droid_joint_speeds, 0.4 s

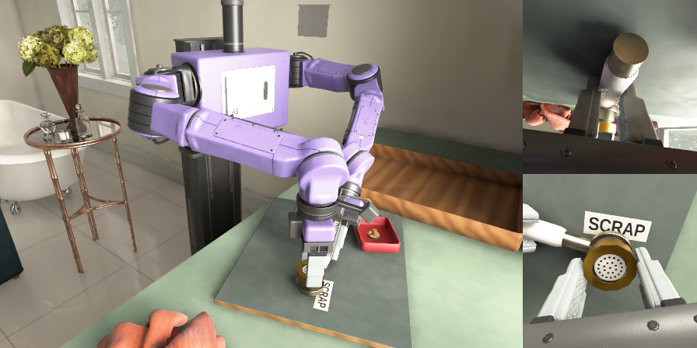R joints 95 33 75 64 -51 -97 -172, 630 -238 64, 0 0 -100, 79 -61 0, 53. L joints 94 5 64 69 -60 -30 -5, 592 -146 33, 26 -62 -74, 92 39 0, 23. Torso joints 688. Base. Camera 957 -625 497, -70 57 -43, 63 78 1

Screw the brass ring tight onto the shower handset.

[-0.03, 0.00, 0.05, -0.01, -0.03, -0.02, 0.01, 0.54, 0.01, 0.00, 0.00, 0.01, 0.00, -0.01, 0.00, 0.84, -0.005, 0.000, 0.000, 0.000]
